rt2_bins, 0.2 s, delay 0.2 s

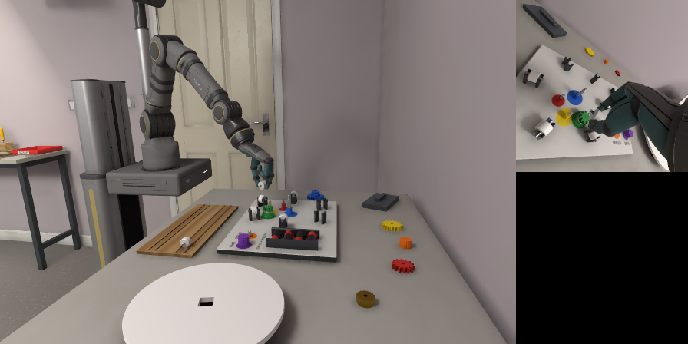R 491 -224 101, 0 1 -100, 89 -46 -1, 9, tips 13 23 104, 13 52 105, 6 37 53. Base. Camera 691 -1020 319, -25 94 -22, 97 25 -5

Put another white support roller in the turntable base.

0 167 143 123 128 128 92 255 128 128 128 128 128 128 128 128 128 128 128 128
